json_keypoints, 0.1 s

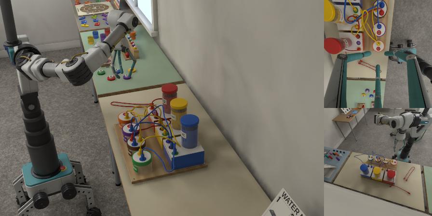R 463 -331 365, 0 0 -100, -80 60 0, 48, tips 0 -31 200, 26 15 200, -27 15 199. Base. Camera -43 -1941 1224, 34 77 -54, 91 -42 -3
{"arm": {"points": [462.5, -330.8, 484.9, 490.3, -350.9, 365.0, 435.9, -310.1, 364.8], "thumb": [0.0, -31.1, 199.7], "index": [25.7, 14.8, 199.6], "middle": [-26.5, 15.0, 199.4]}, "base": [0.0, 0.0, 0.000]}

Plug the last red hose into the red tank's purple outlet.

{"arm": {"points": [481.5, -300.9, 502.9, 515.0, -314.8, 385.1, 461.5, -297.2, 381.3], "thumb": [0.0, -23.7, 198.7], "index": [19.5, 11.2, 198.6], "middle": [-20.2, 11.3, 198.4]}, "base": [-0.2, -0.1, 0.000]}
